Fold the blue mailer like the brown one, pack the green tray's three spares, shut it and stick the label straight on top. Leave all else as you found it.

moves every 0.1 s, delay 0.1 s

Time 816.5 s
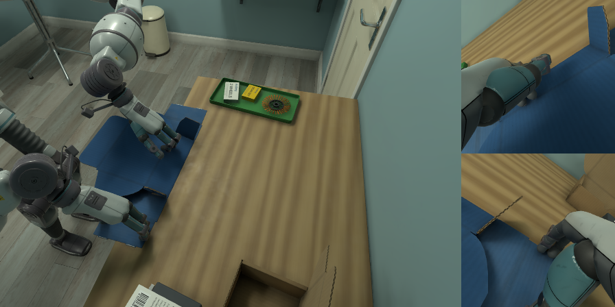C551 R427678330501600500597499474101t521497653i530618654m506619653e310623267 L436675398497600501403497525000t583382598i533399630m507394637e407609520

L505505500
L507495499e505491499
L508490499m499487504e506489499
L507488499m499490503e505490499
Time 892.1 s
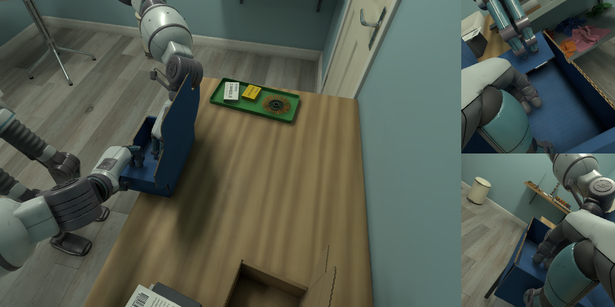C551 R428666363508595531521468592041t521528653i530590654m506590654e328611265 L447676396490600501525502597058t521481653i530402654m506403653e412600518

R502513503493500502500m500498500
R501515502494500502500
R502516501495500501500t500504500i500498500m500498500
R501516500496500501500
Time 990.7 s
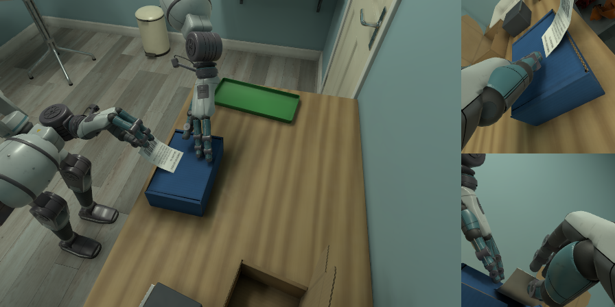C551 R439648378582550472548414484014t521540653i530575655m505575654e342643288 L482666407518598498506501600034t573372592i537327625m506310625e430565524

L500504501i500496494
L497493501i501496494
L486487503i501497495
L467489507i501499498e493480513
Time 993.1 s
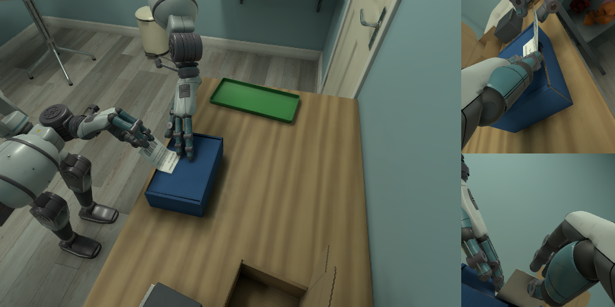C551 R439648378582550472548414484013t521541653i530575655m505575654e342643288 L468668410518598497505502600036t573372592i538321618m506309625e426562531

Li499502502
R501502499i500497500m500498501 Li499500500
R501506498t500501500i500494500m500496501 Li499501500
R502508498i500494500m500495500 Li500502502
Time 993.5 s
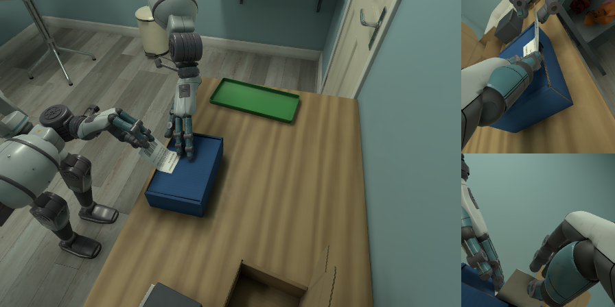C551 R439649377582550472548414484011t521541653i530572655m505573655e342643288 L468668410518598497505502600036t573372592i537322619m506310625e426562531

R501506499i500493500m500494500 Lm502504504
Ri500494500m500494500
Rt500501500i500497499m500498500
Rt501505499i499497498m501500499 Lm501504505
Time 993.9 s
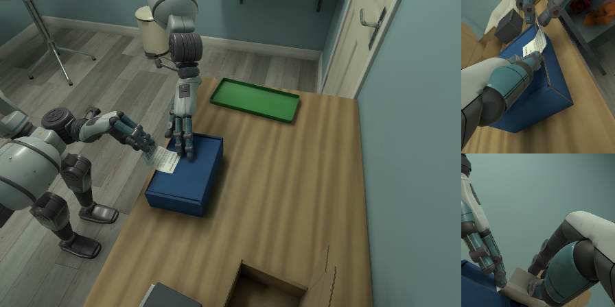C551 R439651377582550472548414484004t521541653i530565655m505567655e341644288 L468668410518598497505502600035t573372592i537323619m506310625e426562531

Rt501507498i499497498
Rt501508498i499495498m500498499
Rt501507498
Rt501506499i500494498m500497499 Lm501504504
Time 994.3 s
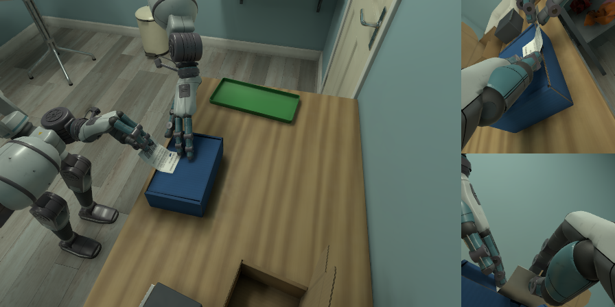C551 R439651377582550472548414484000t521546652i529564654m506566654e341644288 L468668410518598497505502600035t573372592i537323619m506310626e426562531

Rt501506499i500494498 Li501502502
Rt500507498i500494498
R501500500t500509498i500493498m500498499 Lm502505504
Rt501510497m500497499 Li501501501
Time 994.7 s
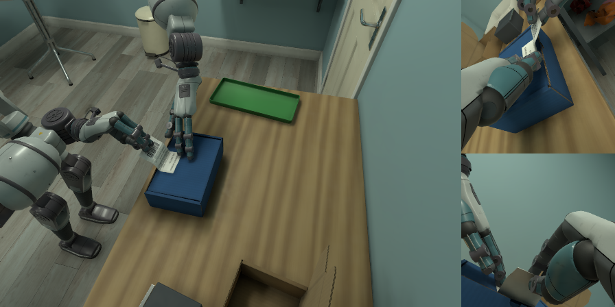C551 R439651377582550472548414484000t521547653i530562654m506565654e341644288 L468668410518598497505502600035t573372592i537323620m506311625e426563531

Ri500492497m500496498 Lm501505505
R501501500t501512496i499491497m500495498 Lm501503504
hold
Lm501504505
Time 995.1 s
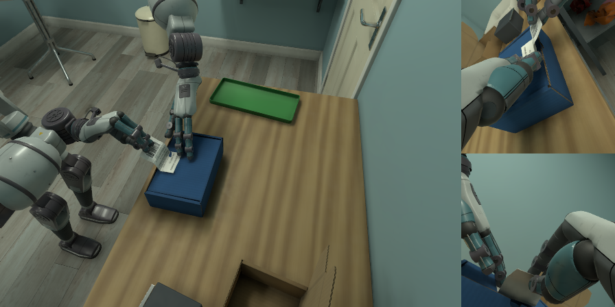C551 R439651377582550472548414484000t521547653i529562654m505564654e342644288 L468668410518598497505502600035t573372592i538323619m507310625e426562531

Lm501505506
Rt501512496
R502499500 L500496502
R503496500 L500487503
R504494499 L504485512i500499500e496489506
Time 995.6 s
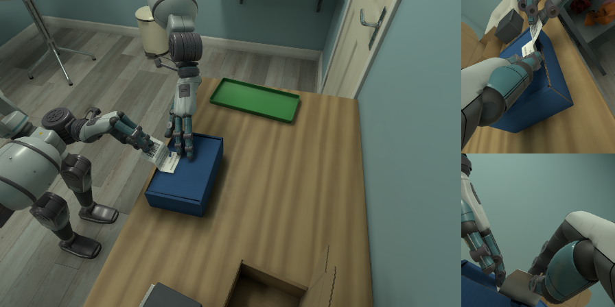C551 R440651377582550472548414484000t521547653i529561654m505564654e342643288 L468666410518598497505502600033t573372592i538324620m507313629e425561532

R503495499 L509491522m499498498
R503497500 L509502522i499500499m499496496
R502498501 L505512513i499499498m499496496
R502498500 L502514504i500500499
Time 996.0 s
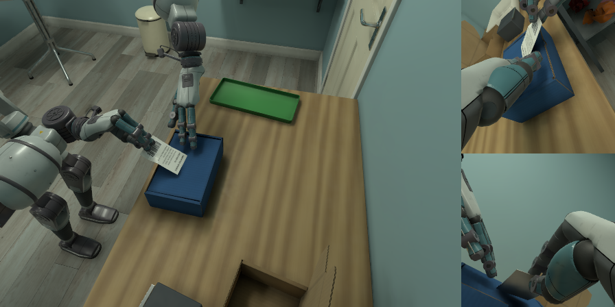C551 R441649377582550472548414484000t521547653i529561654m505564654e343643288 L470664418518598499505501600034t573372592i538323620m507312628e422561536

L502512501501499500500m500499499
R503496498 L501507500m500499499
R506491498 L500505500m500501501
R509488497e508493497 Lm500502502
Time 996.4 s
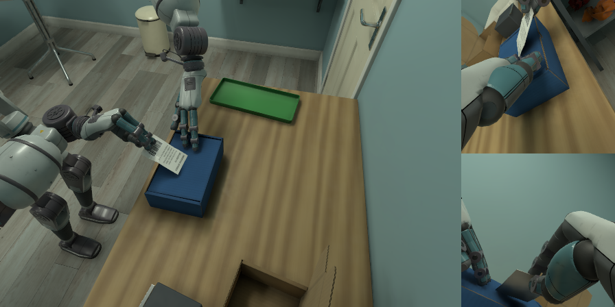C551 R442647377582550472548414484000t521547653i529561654m505564654e343642288 L471668418518598498505501600037t573372592i538322618m506308624e422563536

R510487497e509492496
R510487497 Li500501502
R510487497 Lm500503504
R511485497 Lm500504504
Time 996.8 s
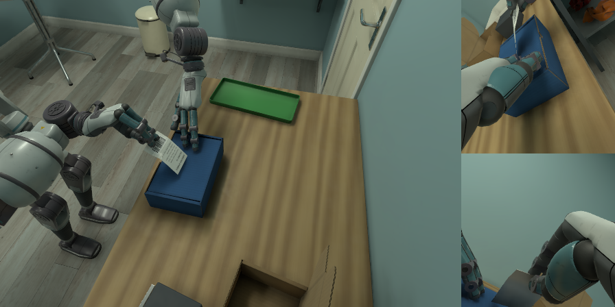C551 R446642375582550472548414484000t521547653i529561654m505564654e347640287 L471668418518598497505502600037t573372592i538322619m506308623e422564536

R512484496 Lm500504504
R518488495t500512496i500493497m501496498e511492498 Lm500504504
R525494493e513492499
R525503493500501500500e510495501 Li501500500m500504505
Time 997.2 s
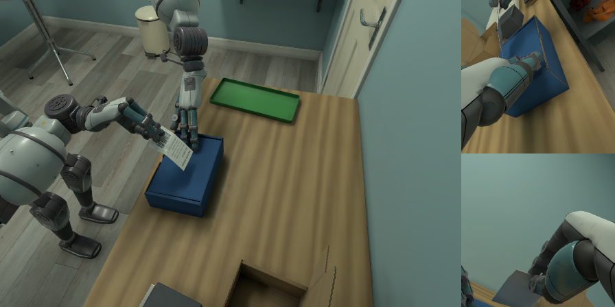C551 R453636373582550472548414484000t521547653i529561654m506564654e351637286 L471668418518598497505502600036t573372592i537322619m506309624e422564536

R520511495
R512511496
Lm500505506
R500501499499500500500
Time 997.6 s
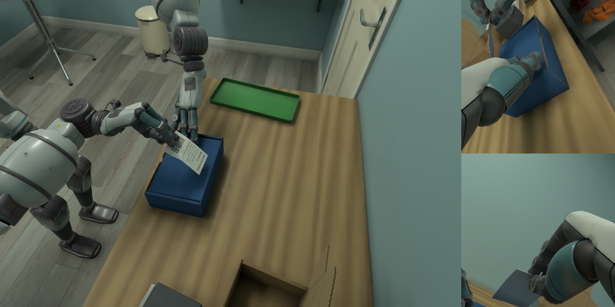C551 R460639371581550471548414483000t521547653i530562654m506564654e352637287 L471668418518598497505502600036t573372592i538322619m506309624e422564536

hold
R501500500500500500500 L500503501m500505506
R501502500505499499500 Li500501500
R501504501511498497500 Lm500506506
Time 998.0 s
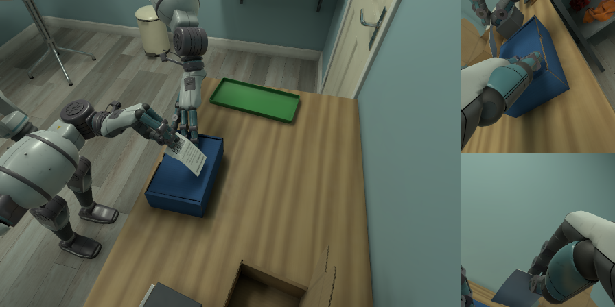C551 R460639371582550472547414483000t521547653i530562654m506564654e352637287 L471668418518598497505502600036t573372592i538322619m506309625e422563536

R501507500511498498500 Li500502501m500505506
R501509500505499499500e497502500 Li500502502m500506506
R501509500 Li500501501
R501508500 Li500500501m501506506
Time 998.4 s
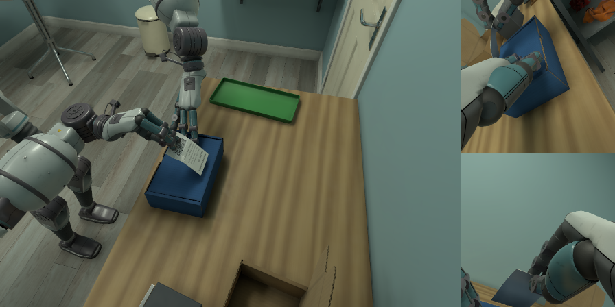C551 R460642372584551479546415475000t521547653i530562654m506564654e350638287 L471668418518598497505502600035t573372592i538323619m506310625e422564536

R500508501
R499509501 Li500501502
R496511501 L502495501
R493512501 L504485500e502488498
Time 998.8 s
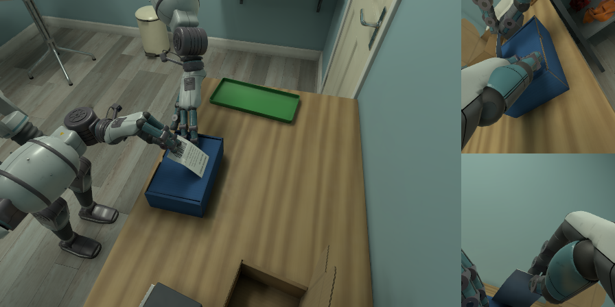C551 R460646372584551479546415475000t521547653i530562654m506564654e348640288 L471668418518598497505502600035t573372592i538323620m506310625e422563536

R492513501 L508480494502500500500m501505505e505486494
R492514501e496503501 L511482486i500499499m500499499
R494515501e497503501 L511489476m500495496
R496513501e497503502 L511494466i500499499m499495495
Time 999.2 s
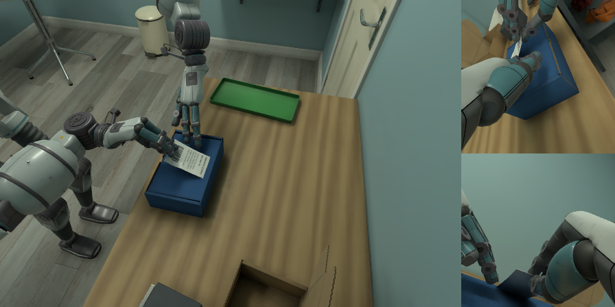C551 R456652373584551479545415475000t521547653i530562654m506564654e346641288 L474661414518598499505500600033t573372592i538323620m507315630e425559532

R497511501 L508502465
R498510500 L504509472
R499506501 L501513483m500501500
L500514493m500501500
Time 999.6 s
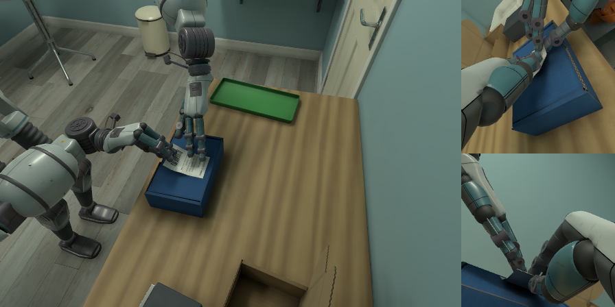C551 R455656373584551479546415475000t521547653i530562654m506564654e345642289 L477662401517599500505500600033t573372592i538323619m506314631e431561521

L500513498m500495494e503504494
L500511500
Rt499511496i500493497m500495497 L499512501m500494492
L499511500m501497494
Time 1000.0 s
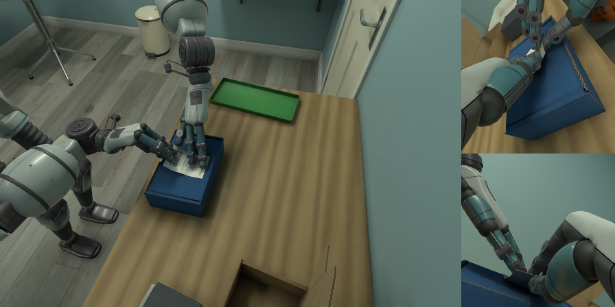C551 R455656373584551479546415475000t521547653i530562654m506564653e345643289 L477666400518598498505501600035t573372592i538322619m505312628e432563520

Ri500494498 L500509500i500499499m501498496
Rt499509497i500495498m500496498 L500507500m502501500
Rt499507498i499496499m500497499 Li501500500m502500499
Li501501501
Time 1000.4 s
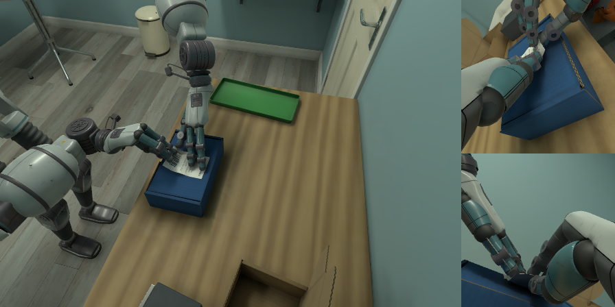C551 R455656373583551479546415475000t521546653i530562654m505564653e345643289 L477668400518598496505503600038t573372592i537320616m506308622e432565521

hold
R500500499i500496498 Li501502502m501502503
Li501504504m501503504
R499500498 Li501505505m501503505
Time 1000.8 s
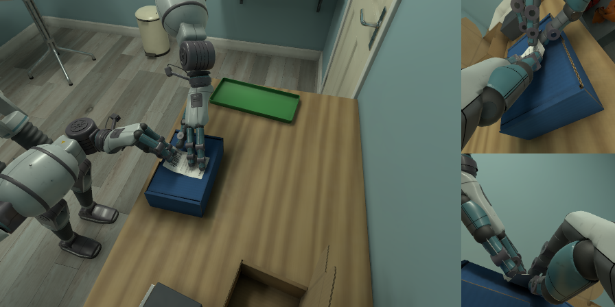C551 R455656373584551479546415475000t521546653i530562654m505564653e345643289 L477668400518598497504503600038t573372592i537320615m506308621e432564520

Li501506506m502504505
Rm501497498 Li501504505m502503503
Lm501503504
Rt499508498m501496498 Li501503504m501503504
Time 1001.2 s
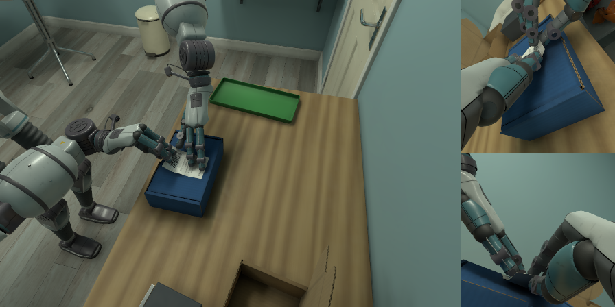C551 R455656373584551479546415475000t521546653i530562654m506564653e344642289 L477668400518598496505503600037t573372592i537321617m507309623e432564520

Rt499505499i500497499m500497499 Li501505506
Rt500501500i500499500m500499500 Lm501504505
Rt500499500i500501500m499500500 Li501506506
Rm500501500 Li501506506m501504505
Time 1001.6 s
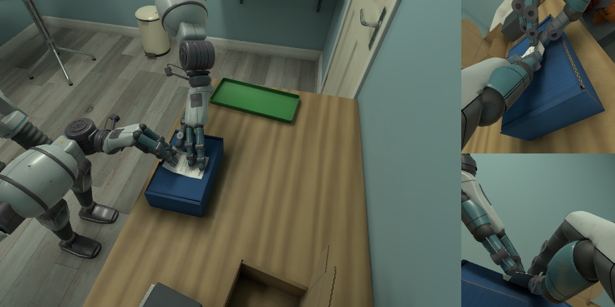C551 R455656373584551479546415475000t521546653i530562655m506564654e344642289 L477668400518598496505503600036t573372592i538322618m507309624e432565521

Rt500499500i500501500 Li501505506m501504505
Ri500502500m500502500 Li501506507
Rt500496500i500504500m500504500 L500505502
Rt500492499i500511500m500510500 Li501505506m500504505
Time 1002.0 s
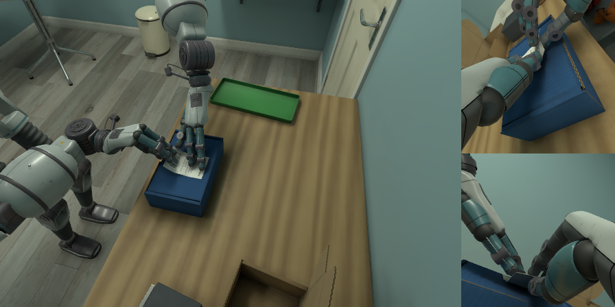C551 R455656373584551479546415475001t521544653i530564654m506566654e344642289 L477668400518598496505504600035t573372592i538323620m507310625e431565521

Rt501491499i500511500
Rt501493499
Ri500504501m500502501 Li501504504m500504504
Rm500501501
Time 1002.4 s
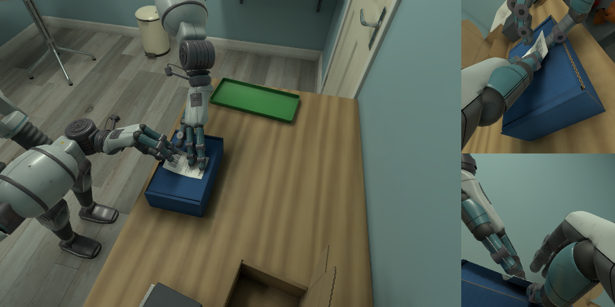C551 R455656373584551479545415475021t520534653i530575654m506575654e344642289 L477668400518598495505504600035t573372592i538323620m507310626e431565521

Rt502500500i500501500
Rt502501501
Rt502502501
Rt502503501 Li500504504
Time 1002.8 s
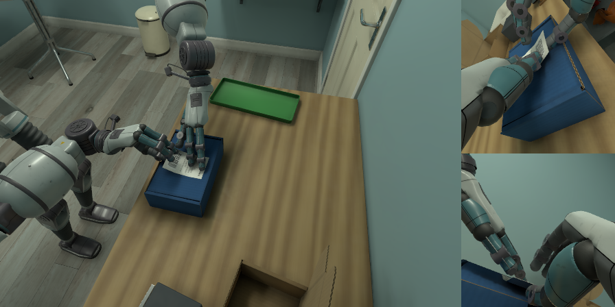C551 R455656373584551479545414475022t521533653i530576654m506576655e344642289 L477668399518598495505504600035t573372592i538323620m506310625e431565521

Rt502503500
hold
Rt502502500
Rt501502500 Lm500505505
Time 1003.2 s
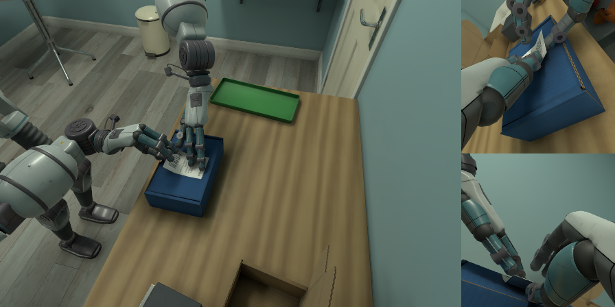C551 R455656373584551479546415475020t522536653i530576654m506576655e344642289 L477668400518598496505504600035t573372592i537323620m506310625e431565521

hold
Rt500501500
hold
Li501503504
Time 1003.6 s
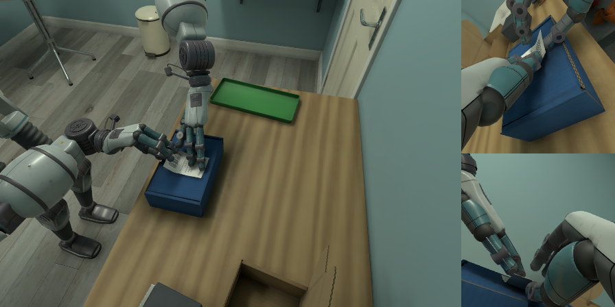C551 R455656373584551479546415475018t522537653i530576654m506576655e344642289 L477668399518598496505504600035t573372592i537323620m506310625e431565521

hold
R501500501 Lm501505506
Rt500500499
Li501503503
